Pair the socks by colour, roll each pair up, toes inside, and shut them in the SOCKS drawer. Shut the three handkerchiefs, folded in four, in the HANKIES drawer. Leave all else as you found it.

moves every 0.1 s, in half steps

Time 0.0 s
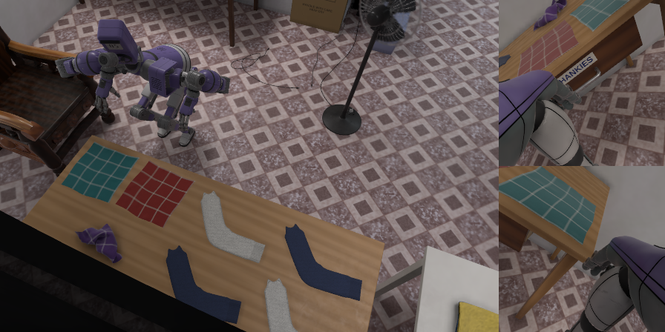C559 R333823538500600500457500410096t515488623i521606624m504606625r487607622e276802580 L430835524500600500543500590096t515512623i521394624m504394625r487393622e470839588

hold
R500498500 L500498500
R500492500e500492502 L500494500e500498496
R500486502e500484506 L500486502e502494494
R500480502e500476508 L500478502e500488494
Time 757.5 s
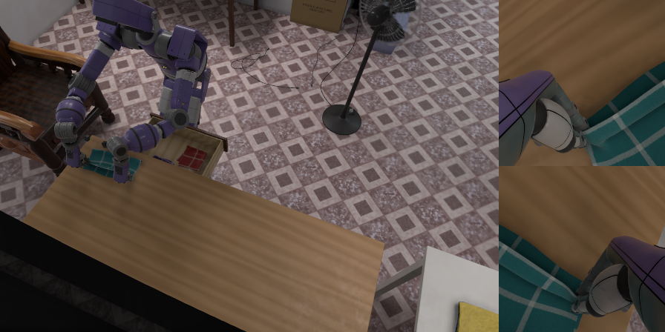C559 R316840459512592537472539412000t514540626i517551625m506545562r490543555e309791537 L368840441513592537528461588000t507458624i519454624m506455563r490457555e425798493

R501498502t502509497i501494498m500499503r500499502 Lt509496499i499502499m500500503r500501502
R502498504t501499499i499504500m500498507r500499505 L502500504t508504500i497492501m500501506r500502506
Rt501493499i498513501m500499506r500500507 L502498504t508510501i497485502m500501510r500504507
R499500503t501493499i498512500m500499508r500500507 Lt509511501i497483501m500501508r500502507
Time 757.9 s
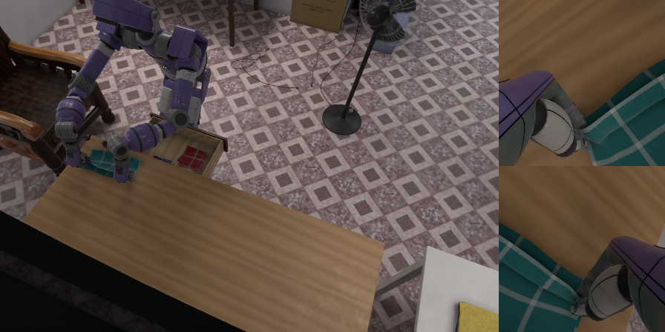C559 R316839460512592537472539412000t514537625i516554626m506543568r490542560e309791538 L368840442513592537528461588000t511462624i517447625m506456569r490460561e426798493

R500498504t501493499i499510498m500500506r500499505 L501498502t505508500i498488500m500500505r500500505
Rt500497500i500503499m500500503r500498503 L502498504t501503500i499496500
R501500502m500500501
R503500501 L501500502i500501500
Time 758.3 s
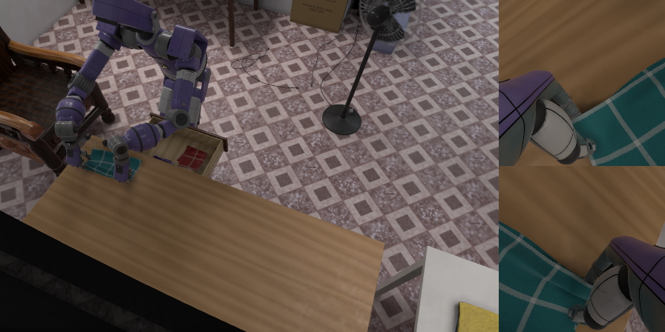C559 R316839460512592537472539412007t515531624i516562625m506543574r490540566e308791538 L368839442512592537528461588007t515469624i515437625m506456574r490460566e426798493

Li500501500
R500500500
hold
hold
hold
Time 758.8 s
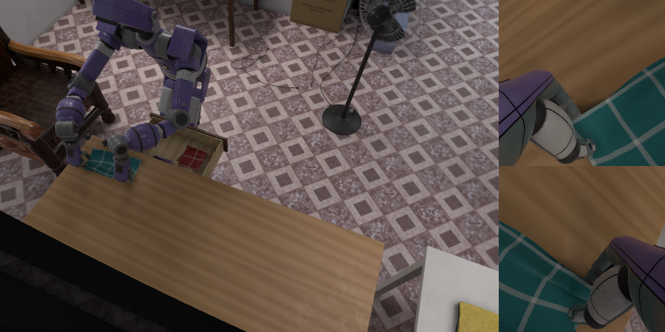C559 R316839461512592537472539412007t515531625i516562625m506543574r490540566e308791538 L368839442513592537528461588007t515469624i515438625m506456574r490460566e426799493

R491500495498502501500 L502500490498500501500
R483498490494502502500 L506498482494500502500
R476496489491500504500 L510496476491502504500
R470492491489498505500 L515494474487504505500
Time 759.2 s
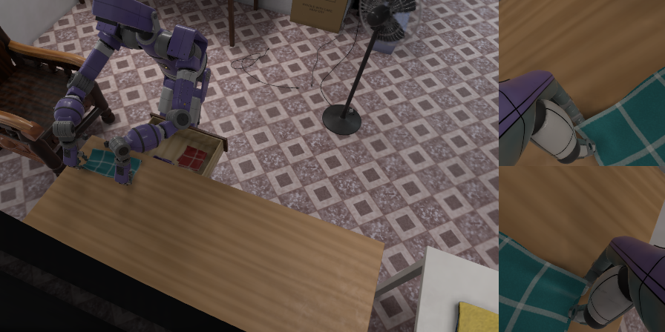C559 R312838458510594532471534411006t515531625i516562625m506543574r490540566e308791539 L370839438511594532530466589007t515469624i515438625m506456574r490460566e428798493

R469484498485494506500e471498523 L520486476483512505500
R472478505482488508500 L523480482480518504500
R480474510480484510500 L519476488480522504500
R489476509482484510500 L510476494482524503500
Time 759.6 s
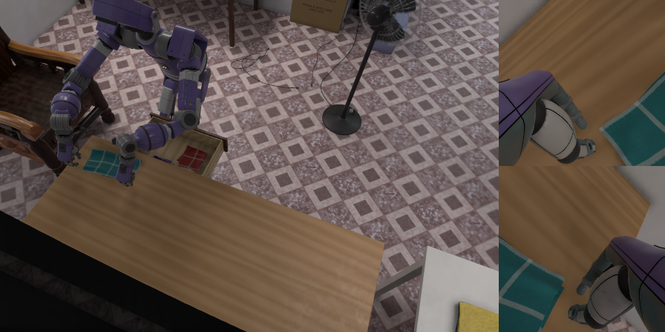C559 R306834459501598520477520405006t515531625i516562625m506543574r490540566e301792545 L374834434511598516543480588007t515469624i515438625m506456574r490460566e436800493

R497476508485478506500 L506478498486526504500
R502480510491472504500 L503480501488528503500
R508482514493470503500 L499480503490528502500
R512482519491470504500 L500482504491528504500
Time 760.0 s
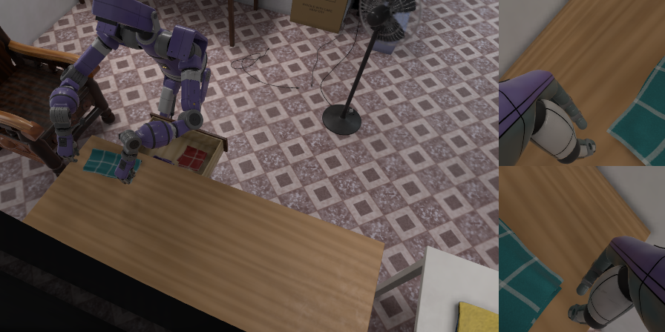C559 R307829461494599511497511401006t515531625i516562625m506543574r490540566e296792551 L374830434512599505561489578007t515469624i515438625m506456574r490460566e441800493

R515482524491470504500 L500482504491528504500
R516484528491470504500 L500482506492528501500
R518484532493470503500 L499484509492528501500e524492496
R522486536493470503500 L500486511490526502500
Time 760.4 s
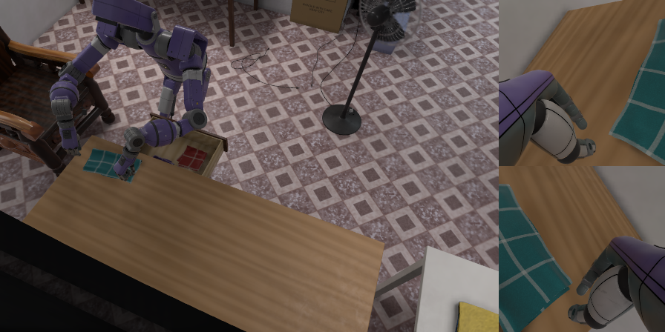C559 R311825467489599502520504402006t515531625i516562625m506543574r490540566e291793558 L374826435510599495577495564007t515469624i515438625m506456574r490460566e446799493

R524488537493472503500 L500486511491526504500
R524492536493474503500 L498488512493524503500
R520494526494480502500 L499494509496516502500
R515496520498486501500 L500496506498512501500
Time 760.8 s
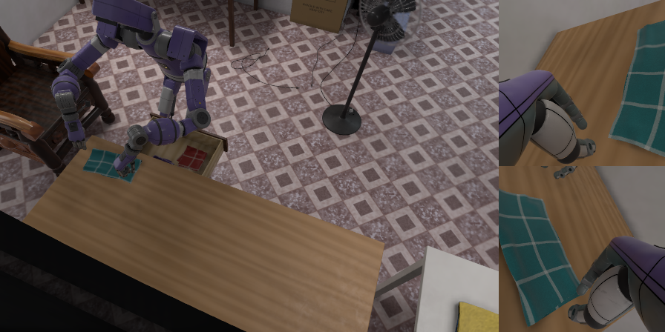C559 R315824474487599495537500407006t515531625i516562625m506543574r490540566e287794565 L374824437507599489586499551007t515469624i515438625m506456574r490460566e450799493

R509498511 L500498504498506501500
R502500504500498500500
L500500500500500500500
hold
R502500499t500497500i499503500 Lt500503500i500497500
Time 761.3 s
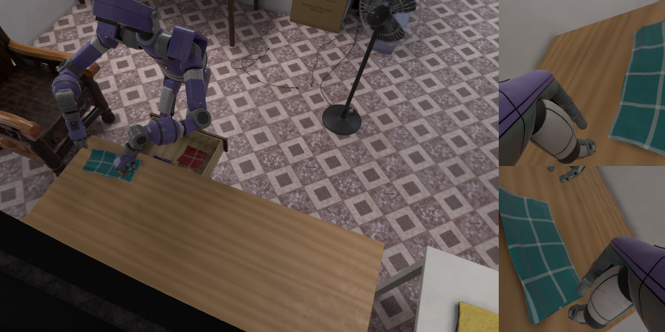C559 R316824475487599495539500408006t515531625i516562625m506543574r490540566e287794566 L374824437507599488587500550007t515469624i515438625m506456574r490460566e451799493

R508500499500496500500t500492500i499509500 L492500501500504500500t500508500i500491500
R515500500500490500500t500487500i499513500e498494496 L484500504500510500500t500513500i500487500
R522500500500484500500i500510500 L476500506500516500500
R529502501499478498500 L471502508500520500500
